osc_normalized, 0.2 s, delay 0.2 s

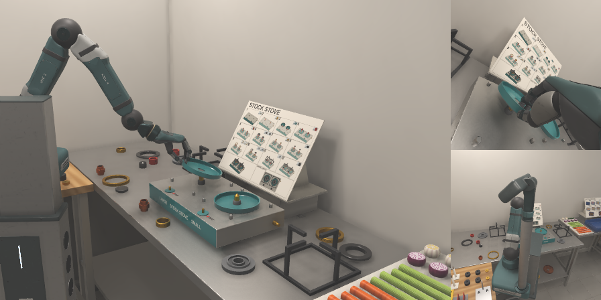R 87 -525 168, 1 -32 -95, 2 -95 32, 0, tips 15 40 123, 23 55 125, 7 55 126. Base. Camera -1528 -564 695, 95 -7 -29, -7 -100 1

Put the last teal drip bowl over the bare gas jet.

[-0.006, -0.004, -0.082, -0.013, 0.001, 0.000, 1.00, 0.000, 0.000, 0.000, 0.000, 0.000, 0.000, 0.000, 0.000, 0.000, 0.000, 0.000, 0.000]
